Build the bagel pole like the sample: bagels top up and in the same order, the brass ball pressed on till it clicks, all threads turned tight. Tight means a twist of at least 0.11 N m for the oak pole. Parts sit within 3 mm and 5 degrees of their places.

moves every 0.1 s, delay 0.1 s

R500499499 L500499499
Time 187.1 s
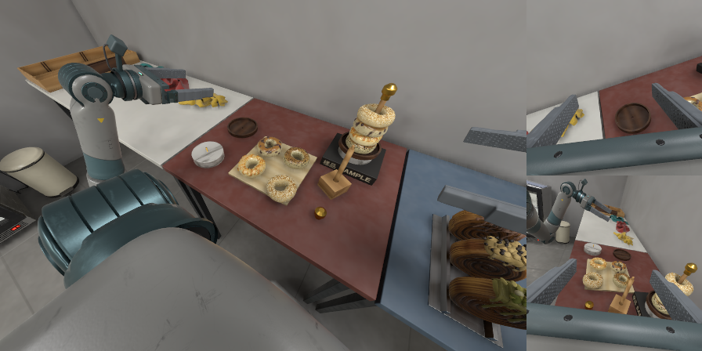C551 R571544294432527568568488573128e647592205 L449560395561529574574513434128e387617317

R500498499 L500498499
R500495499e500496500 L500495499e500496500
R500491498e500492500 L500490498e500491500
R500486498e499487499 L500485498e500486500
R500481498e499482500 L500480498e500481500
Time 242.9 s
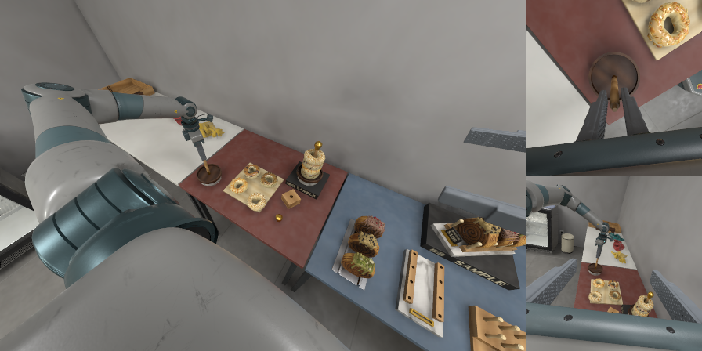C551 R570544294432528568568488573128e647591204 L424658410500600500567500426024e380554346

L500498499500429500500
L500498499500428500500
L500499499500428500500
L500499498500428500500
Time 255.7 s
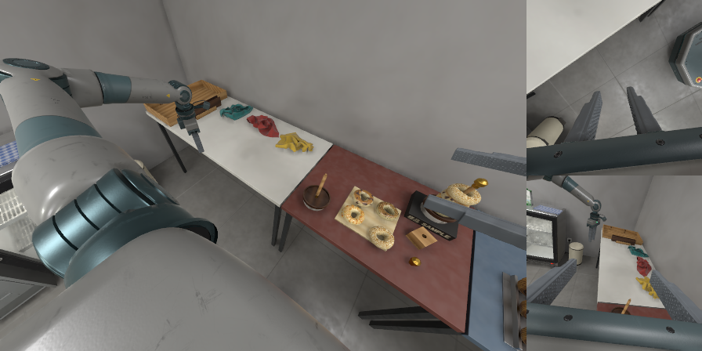C551 R584564302438530573573489567128e640605193 L426638410503600502543501410044e378536343

R537556520496510499500 L550462486506507484500
R537556520496511499488 L556469485506507483500
R537556520496511499500 L559474484506507483500
R537557519497511499500 L562477483506507483500
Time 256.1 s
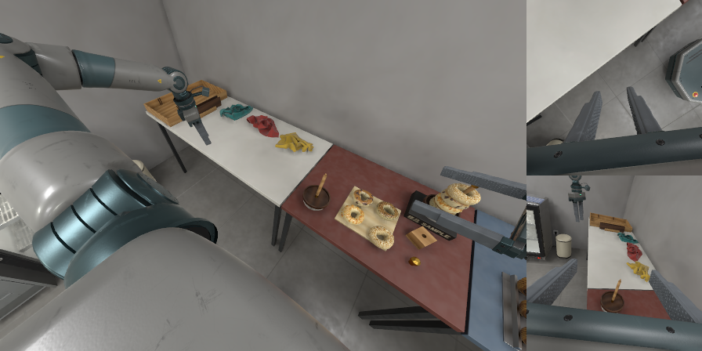C551 R596583309446533578580491559116e635612187 L443625406521597509536501407044e376528339

R538557519497511499500 L562480482505507484500
R538557519496512499500 L563481481505507484500
R538556520496512499500 L563482481504506484500
R537556520496513499500 L563483481504506484500
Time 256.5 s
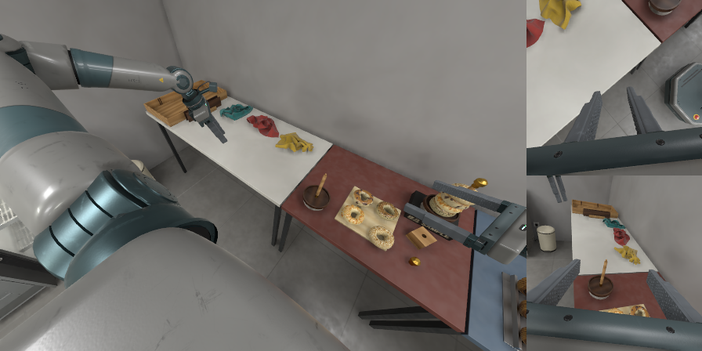C551 R609603316457536582587493549116e630618185 L463619400539591512529501404044e376530339

R536557520496513500500 L563484481504506484500
R536557520496513500500 L562484482504506485500
R537557520496513500500 L562485481503506485500
R537556520496513500500e484518515 L562484481503506486500
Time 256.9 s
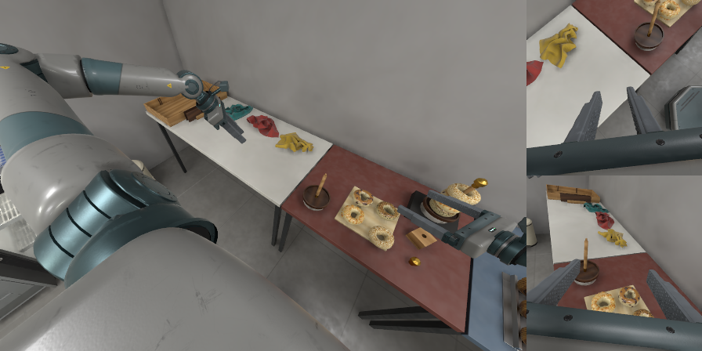C551 R620620322467540586592495538116e627622186 L482614395554583513523500403044e377535341

R536557520495514500500e483518518 L562485480502505486500
R535557520495514500500 L562484480502505487500
R535557521495514500500 L561484481502505487500
R535557521496514500500 L561484481502505488500
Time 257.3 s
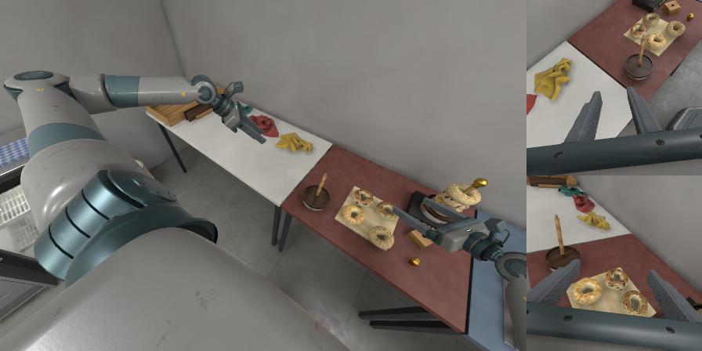C551 R632639330480544587597497524116e621627191 L503610389567574511517500401044e380550347

R534557521496514501500 L561483481502504489500
R532557522496514501500 L560483481501504489500
R529555522496514501500 L557483481501503491500e539547519
R525552521496513501500 L551484483501503492500
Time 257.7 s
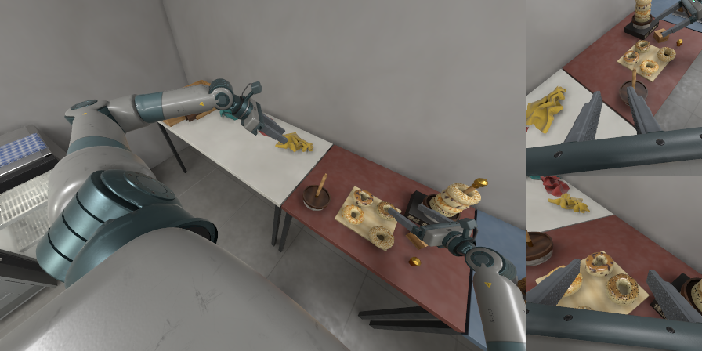C551 R643659337493548587600499509116e616632199 L523604383576564509511500401044e391570353

R518542517497511501500 L540486486501502494500
R512531513498508500500 L529488489
R505517507499505500500 L517492492
R502507503
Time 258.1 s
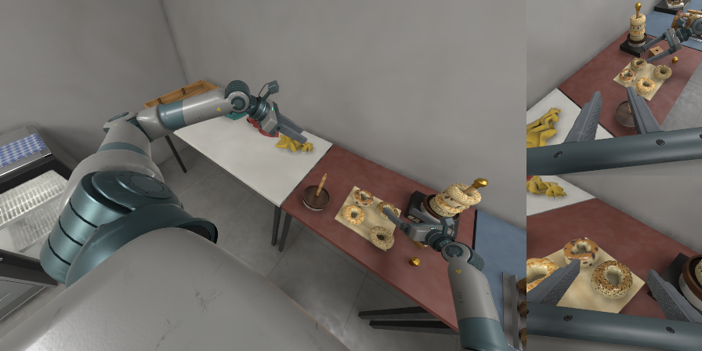C551 R650676344504552586600500496116e610635210 L539600378581558507509500400044e403581358

hold
L500499498
hold
hold
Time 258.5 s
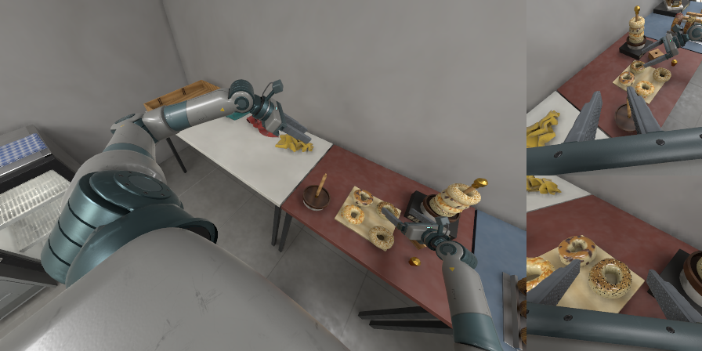C551 R651677345505552585600500494116e610635211 L540599378581558507509500400044e404582359

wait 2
R499498498
hold
R500498498
hold
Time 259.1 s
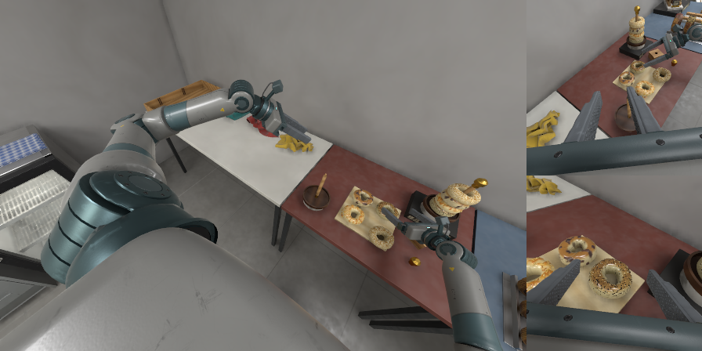C551 R651677345505552585600500494116e610635210 L540599378581558507509500400044e404582359

hold
R499504504
R499511510499500499500
R498520516
R499525518
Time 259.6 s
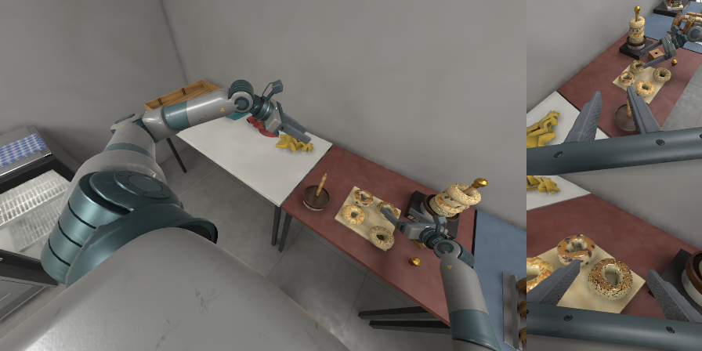C551 R650680348505552585600500494116e610635214 L540599378581558507509500400044e404582359

R500525516500500500500
R500521512
R501517508
R500513506
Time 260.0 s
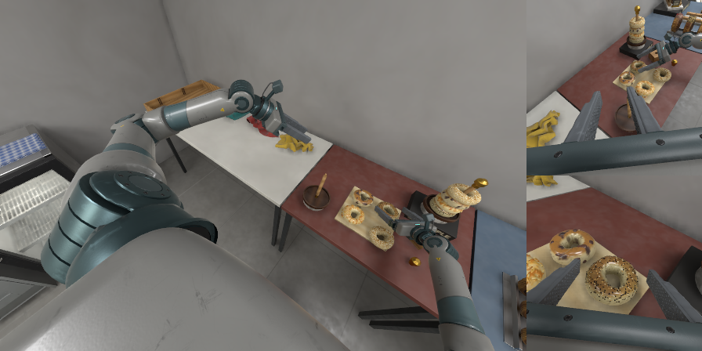C551 R650688353505552585600500494116e608634222 L540599378581558507509500400044e404582358

R500509503
hold
R500500500
R500498499500500500472
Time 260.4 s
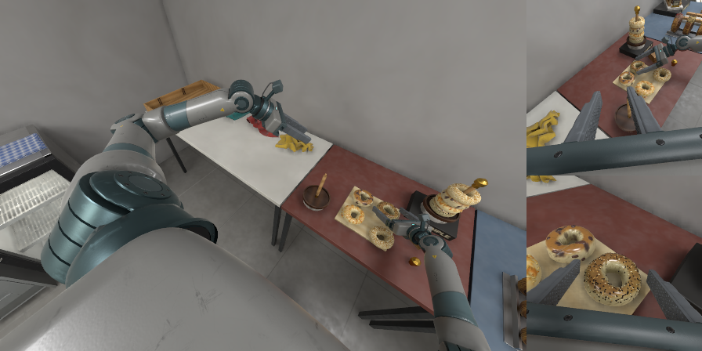C551 R651691354505552585600500494116e607633224 L540599378581558507509500400044e404582358

hold
hold
hold
hold
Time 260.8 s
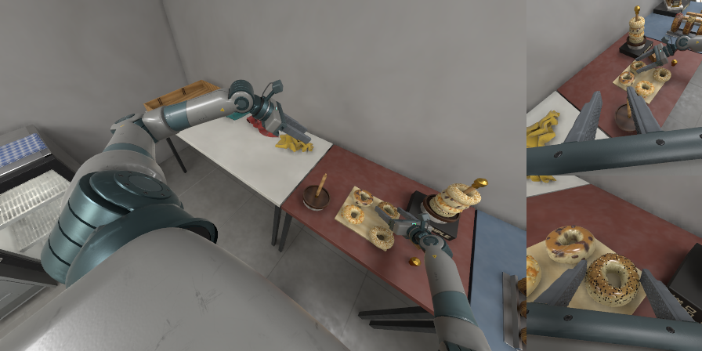C551 R651691354505553585600500494093e607633224 L540599378581558507509500400044e404582358

hold
R499488499500500500495
R497476499500498500500
R489460501500495500500
R480449503501491500500e511494493
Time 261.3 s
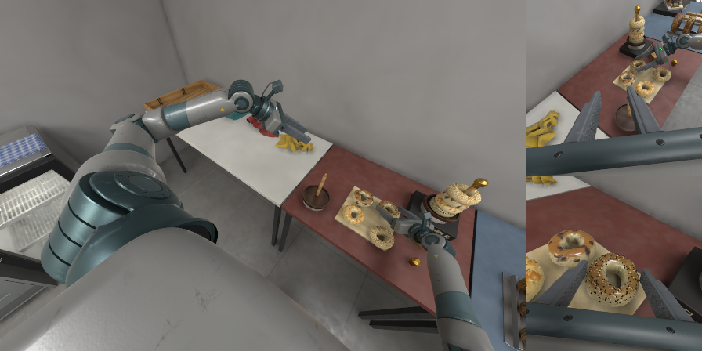C551 R650686354504553585600500495092e608633223 L540599378581558507509500400044e404582358

R468443505501487500500e511493496
R459443508501484500500e511491500
R453445509501483500500
R449448510500483500500
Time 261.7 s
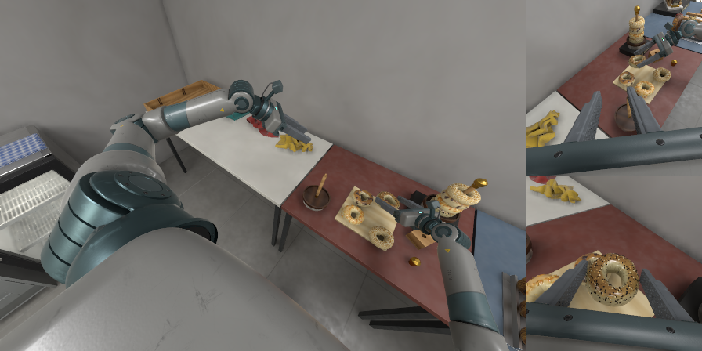C551 R640669356492553585600499510092e612631220 L540599378581558507509500400044e404582358

R445451510500483501500
R444453510500483501500
R441456510501483501500
R441457510501483500500
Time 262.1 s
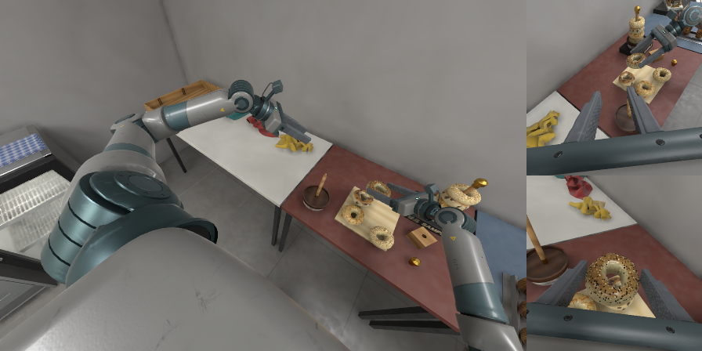C551 R622653360476553581596500528092e615628223 L540599378581558507509500400044e404582358

R441461510500484500500
R445465510500486500500
R454474508500489501500
R465481506501492501500e493498518
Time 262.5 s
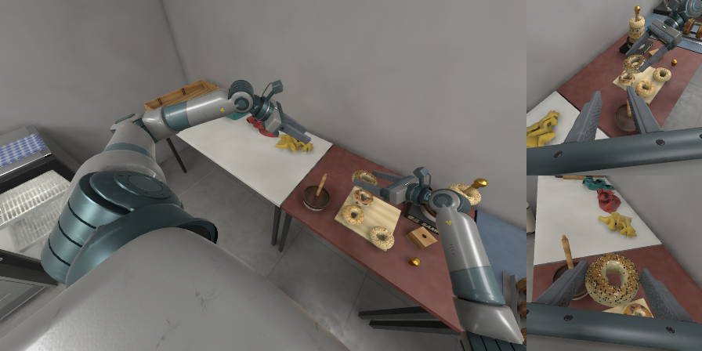C551 R602640364462553576589499545092e616624229 L540599378581558507509500400044e404582358

R479490502
R491495500
hold
hold
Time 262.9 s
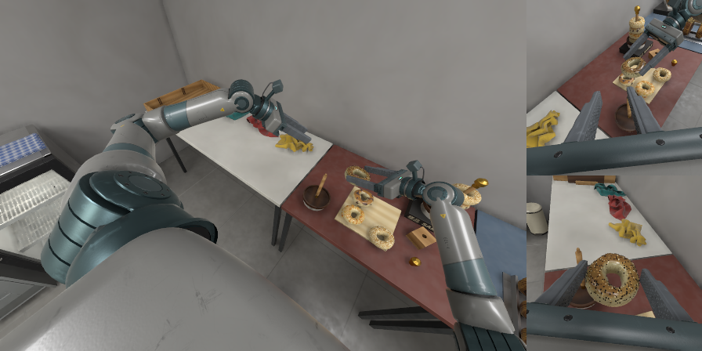C551 R595637365458552574587500549092e615623233 L540599378581558507509500400044e404582358

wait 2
R490497501
R478497504
R461496508500500499500
R449497511
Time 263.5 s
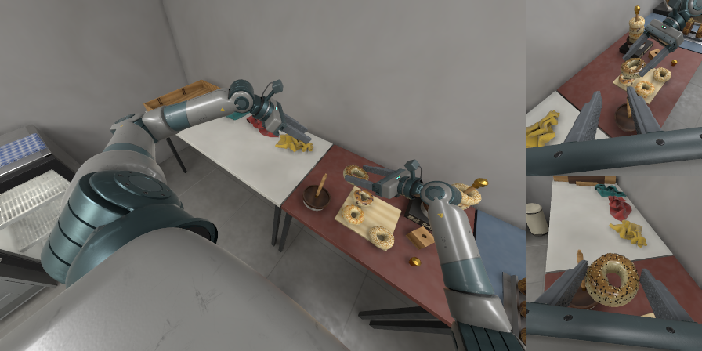C551 R593636366458552574587500549092e613624234 L540599378581558507509500400044e404582358

R442497513
R442501513
R454510510
R469524506
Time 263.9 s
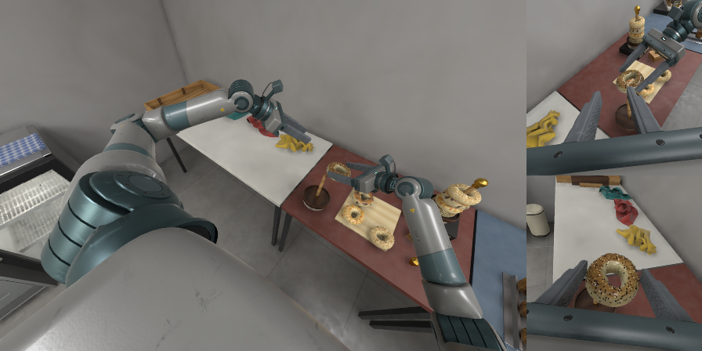C551 R573636371459553574587499549092e604627241 L540599378581558507509500400044e404582358

R485540502
R493554499e481516494
R498563498e480516492
R500566498
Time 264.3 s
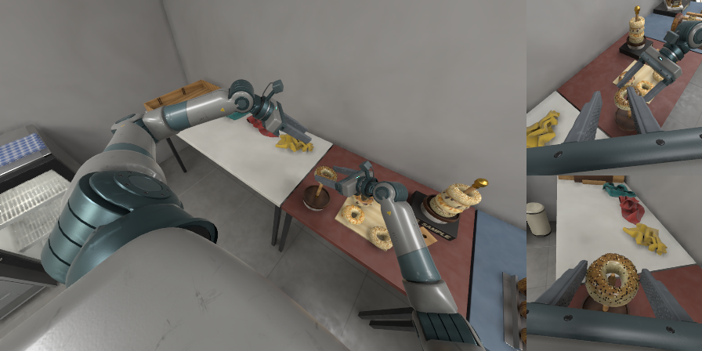C551 R567648373458553574587499550092e600631240 L540599378581558507509500400044e404582358

R501566498
R500562498
R500552498
R501541498
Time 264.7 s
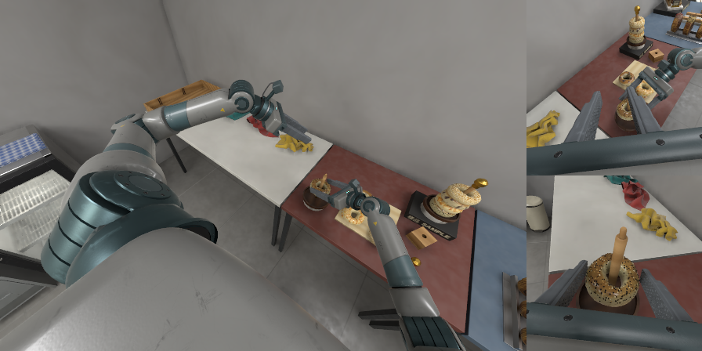C551 R567670373458552574587499550092e594636237 L540599378581558507509500400044e404582358

R501529498
R501521498
R500512499
hold
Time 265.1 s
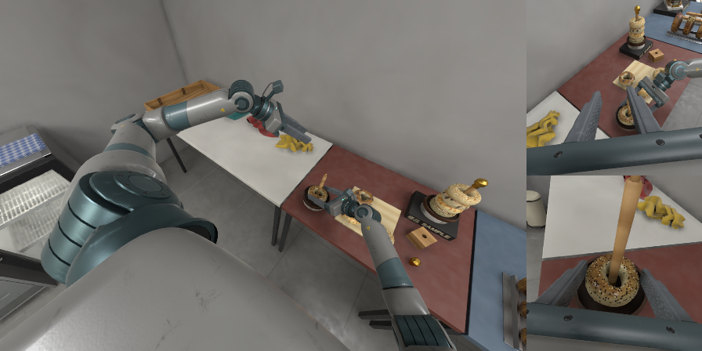C551 R567683373458552574587499549092e591637238 L540599378581558507509500400044e404582358

hold
hold
R500499498500500500522
hold
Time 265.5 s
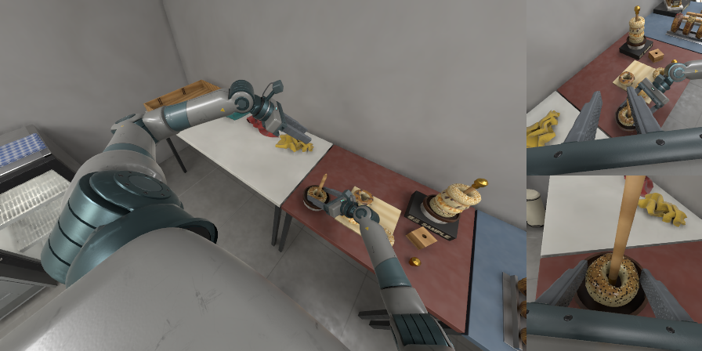C551 R567685373458553574587499549093e590637238 L540599378581558507509500400044e404582358

hold
hold
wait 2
R504492492
R509485484
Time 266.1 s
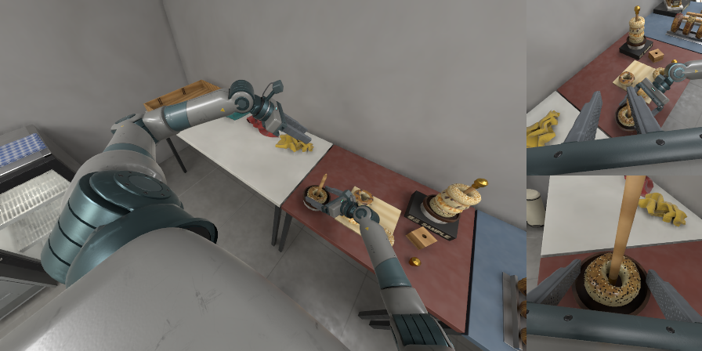C551 R567685373458553574587499549114e590637238 L540599378581558507509500400044e404582358

R519477472500501500500
R528473464500502500503e522504464
R537473459500504500500
R544475458500505500500
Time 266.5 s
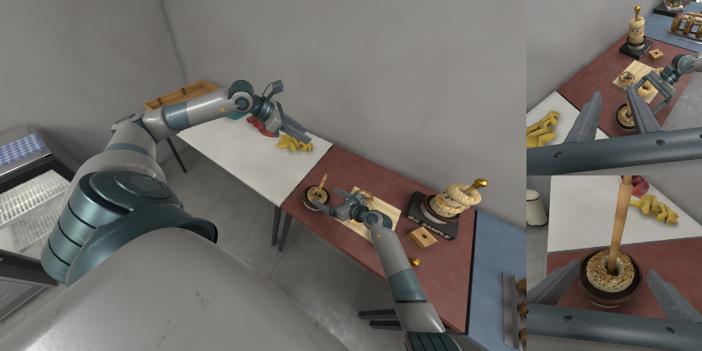C551 R575676362460553575588499547117e598638226 L540599378581558507509500400044e404582358

R549479459500505501500
R553482461500506501500
R556488463500506501500
R557494465500507500500
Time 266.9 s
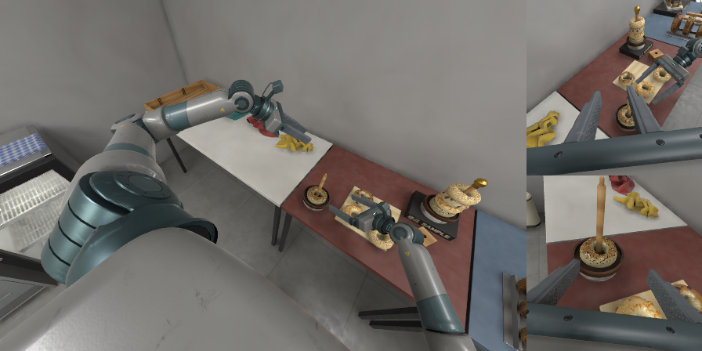C551 R590671351465553577591500542117e605638216 L540599378581558507509500400044e404582359

R555505472500507500500
R548514481500507500500
R532521492500506500500
R517522500
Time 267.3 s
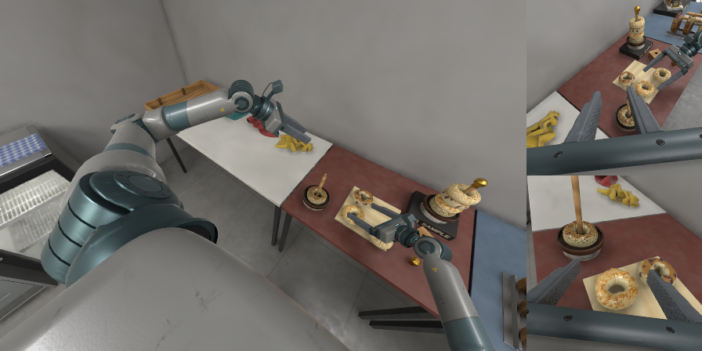C551 R608673343471553580594500534117e611635206 L540599378581558507509500400044e404582359

R506515503
hold
hold
hold
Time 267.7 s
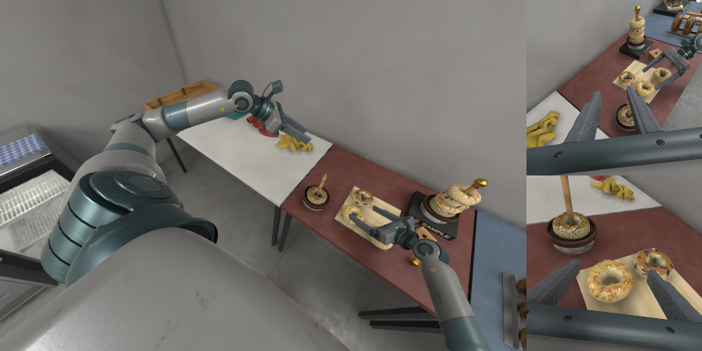C551 R611678343473553580595500532117e610636206 L540599378581558507509500400044e404582358

R498506501500501500500
R496514503
R493523507
R493527510
R494525511499500500500
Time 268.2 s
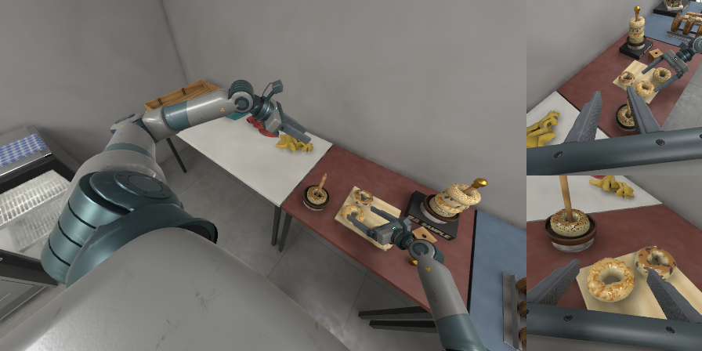C551 R609683345473553580595500532117e607637209 L540599378581558507509500400044e404582359

R496521510
R497516507
R498513505
R499507503
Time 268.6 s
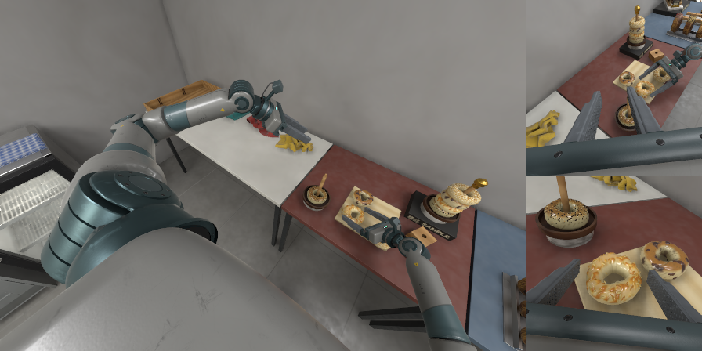C551 R608690348473554580595500532117e605638213 L540599378581558507509500400044e404582358

hold
hold
R500499499500500500467
hold
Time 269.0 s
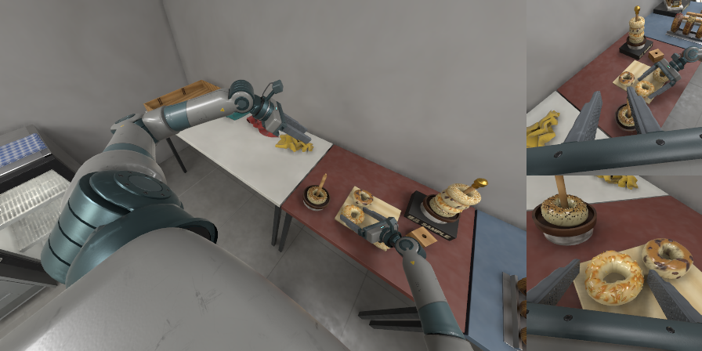C551 R608692349473554580595500532117e604638214 L540599378581558507509500400044e404582358

hold
hold
hold
hold
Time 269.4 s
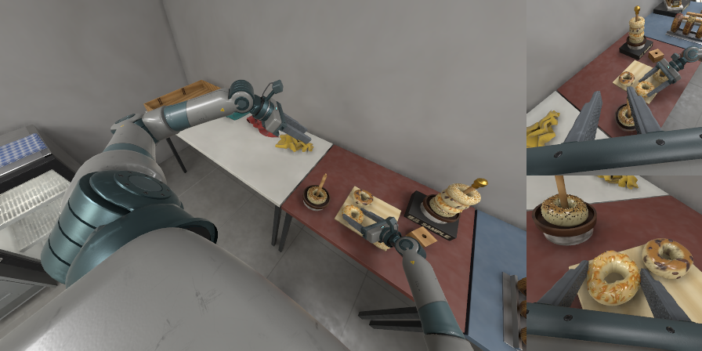C551 R608692349473554580595500532086e604638215 L540599378581558507509500400044e404582359

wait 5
R500497499
R500489499e500501500
R500479499501499500500e504498498
R499464499501497500500e511494497
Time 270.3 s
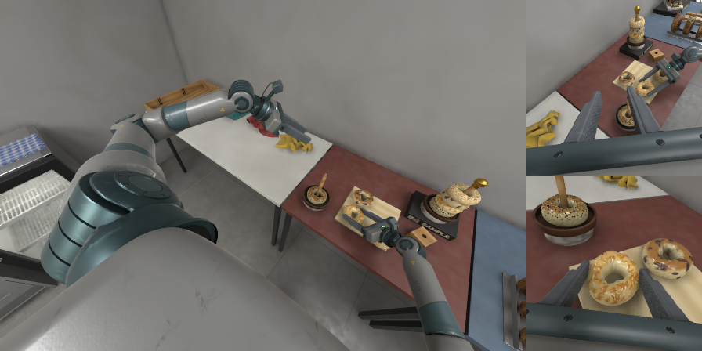C551 R608691349473554580595500532085e604638214 L540599378581558507509500400044e404582358

R497452498501494500500e518488499
R495442499500491500500e523483503
R492438500500488500500
R490437501500486500500
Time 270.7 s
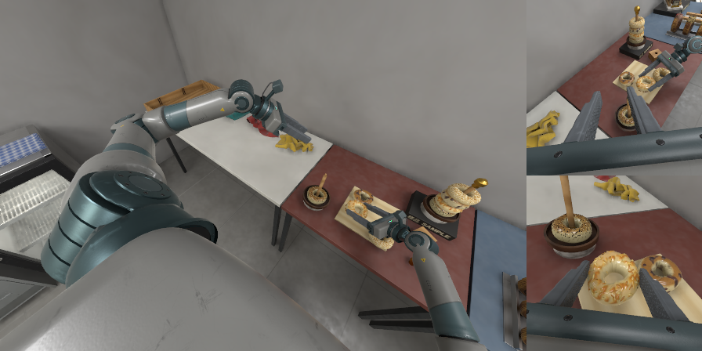C551 R607678349469554579593500537085e609635213 L540599378581558507509500400044e404582359

R487436503501485500500
R484437505501484500500
R479439507501484500500
R474445509501485500500
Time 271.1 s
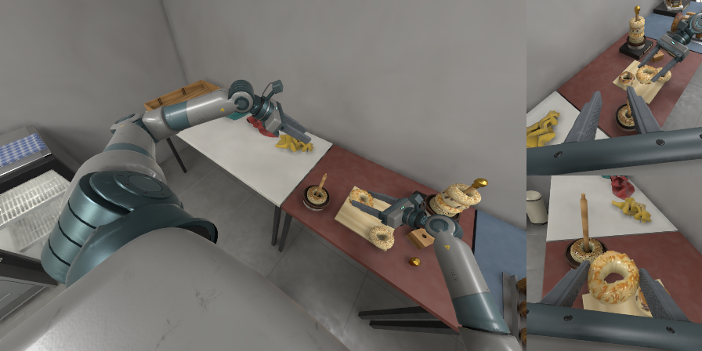C551 R603657351457554573586500551085e617627218 L540599378581558507509500400044e404582358

R471453511500487500500
R474466511500490500500
R479478510500493501500
R487489506
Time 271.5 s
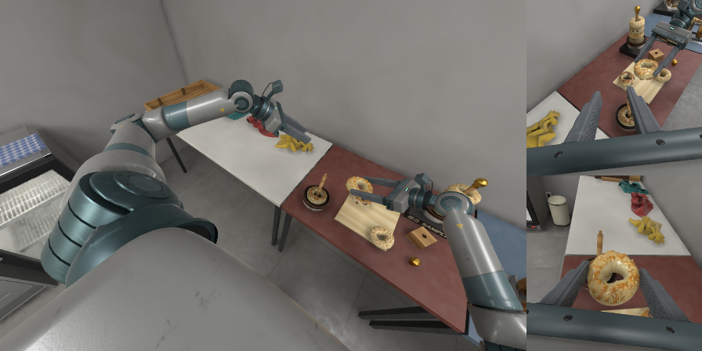C551 R594640354446554565577499564085e621620227 L540599378581558507509500400044e404582358

hold
R498497499
hold
hold
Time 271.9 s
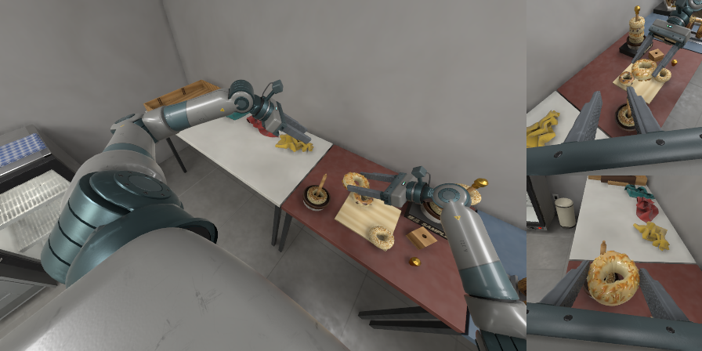C551 R591638356444553563575500567085e621619230 L540599378581558507509500400044e404582358

hold
R491498505
R481498512
R467498521e483503526
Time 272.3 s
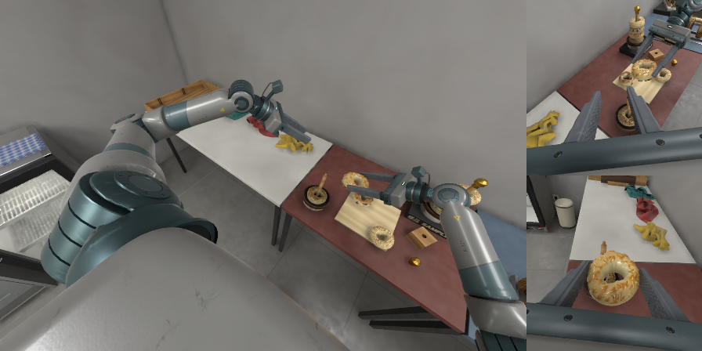C551 R590638357444553563575500567085e621619231 L540599378581558507509500400044e404582358

R456498528500500499500e477503532
R450499532e473502536
R450501531e473501535
R462511524
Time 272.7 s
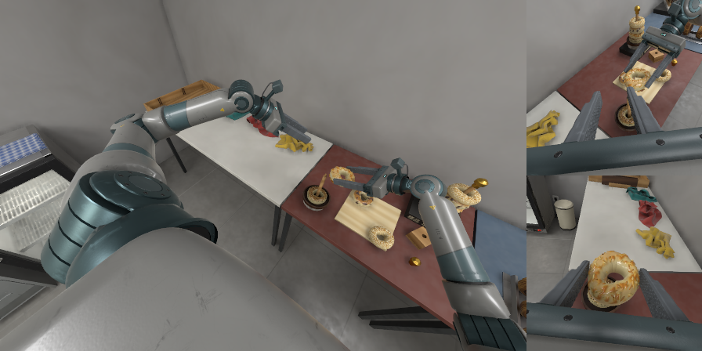C551 R577638366444554563574500567085e614620240 L540599378581558507509500400044e404582358

R474524515
R488541507
R495555502
R499564499
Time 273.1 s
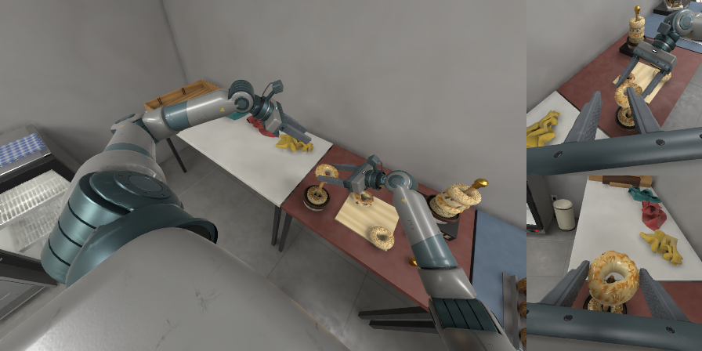C551 R567647373444554563574500567085e605624245 L540599378581558507509500400044e404582358

R499564499
R500557498
R500547498
R501535498
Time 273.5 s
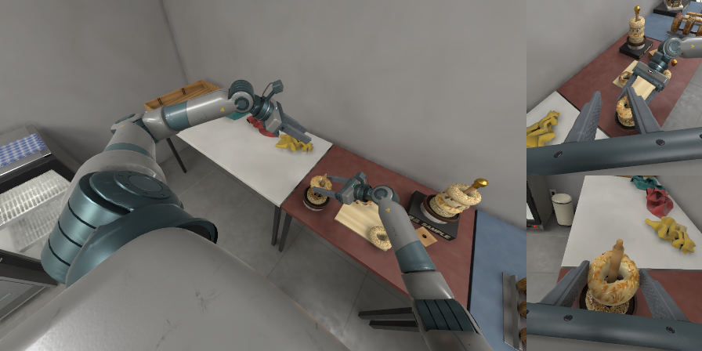C551 R566668373444554563574500567085e599628245 L540599378581558507509500400044e404582358

R501525498
R501514499
hold
hold
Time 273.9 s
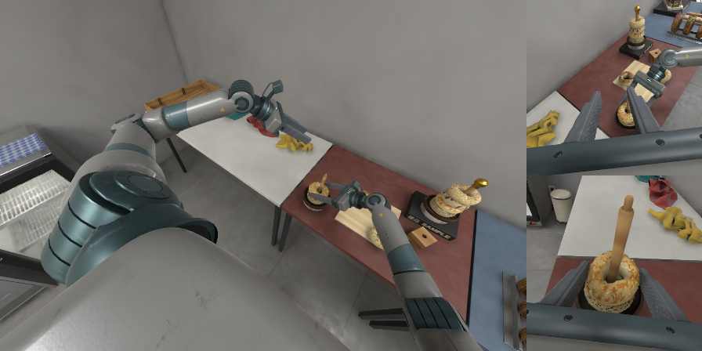C551 R567677373444554563574500567085e597629246 L540599378581558507509500400044e404582358

R500499498
hold
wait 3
R499498497
hold
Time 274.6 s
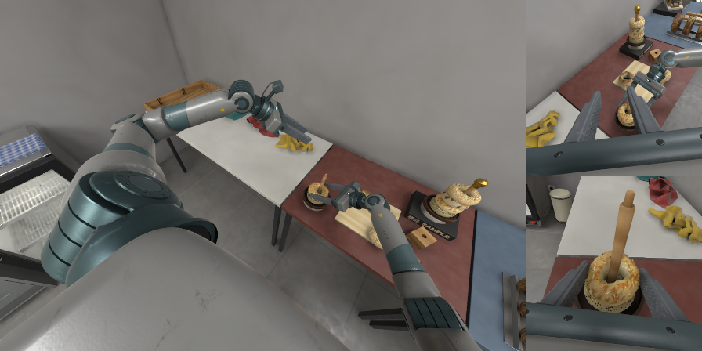C551 R567677373444554563575500567085e597629246 L540599378581558507509500400044e404582358

R499499497500500500529
R500499498
hold
hold
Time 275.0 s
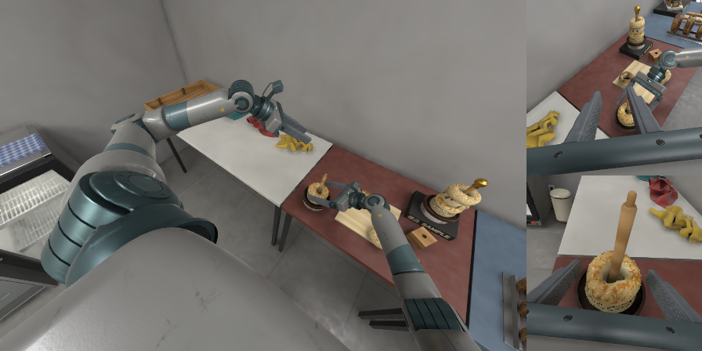C551 R566677373444554563575500567114e597629245 L540599378581558507509500400044e404582358

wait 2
R505493493e502501497
R511487487e508502490
R523480480500503500500
R533476476500507500500
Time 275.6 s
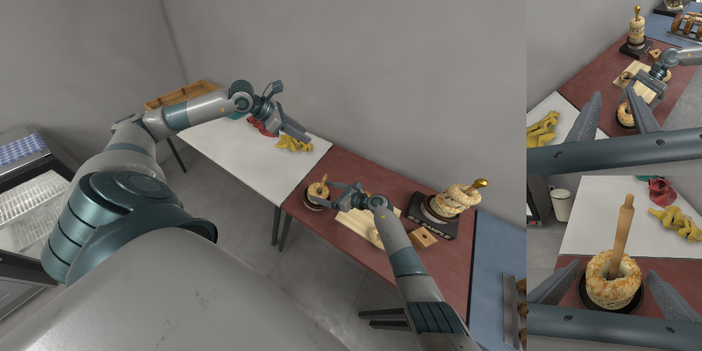C551 R569675370444554563575500566114e598630244 L540599378581558507509500400044e404582358

R546477476500511500500
R555480479501514501503
R561485484501516501500
R564490488501517501500
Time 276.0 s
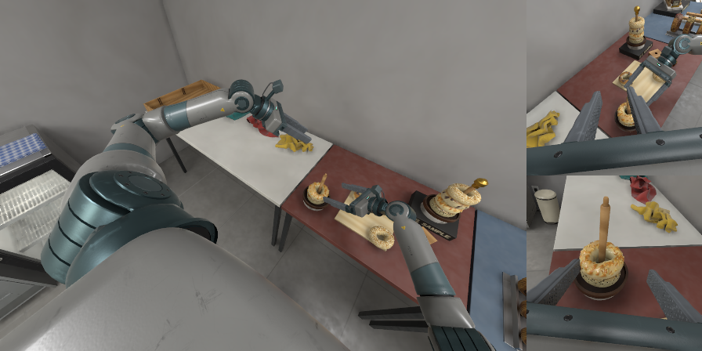C551 R584668363453554570583500556117e606631233 L540599378581558507509500400044e404582359

R566494491501519501500
R567499494501520501500e507501484
R567505497501520500500e502502490
R565510501501520500500
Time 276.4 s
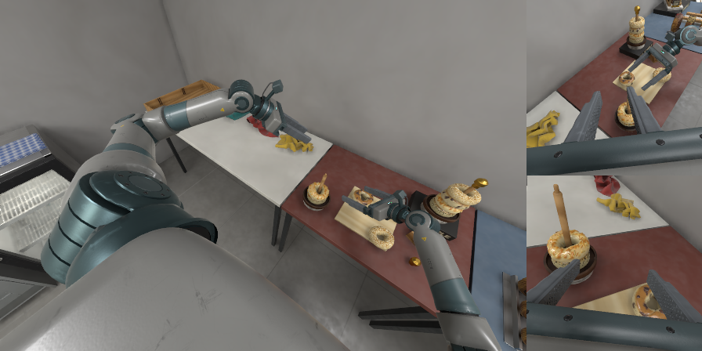C551 R606667361469553579593501537117e611630224 L540599378581558507509500400044e404582358

R559518506501520500500
R549523510501518500500
R533525511501514500500
R519521510501509499500
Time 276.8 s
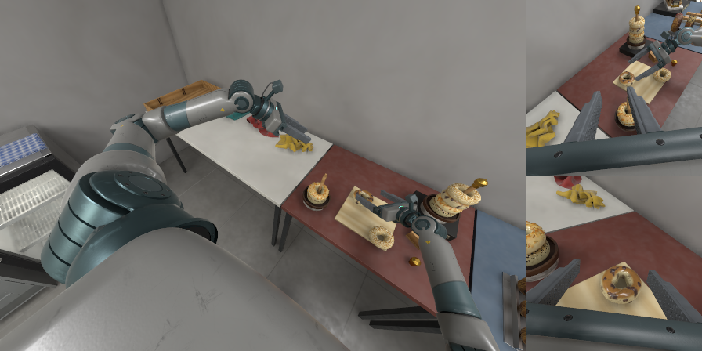C551 R625673363486552584599501516117e610631224 L540599378581558507509500400044e404582359

R508514506
R502506503
hold
hold
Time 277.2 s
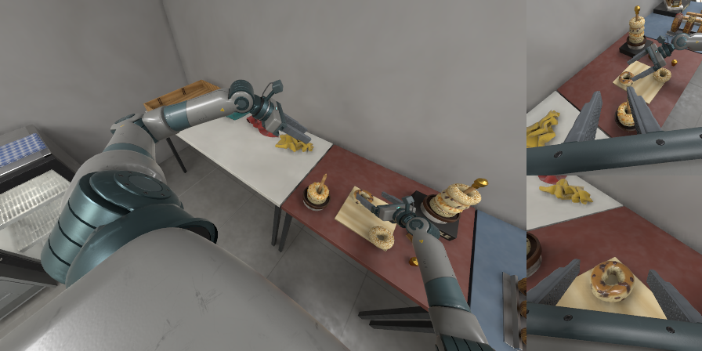C551 R628678366491552585599500510117e607632228 L540599378581558507509500400044e404582358

hold
R500506502
R500513506
R499521510500501500500
R498525512
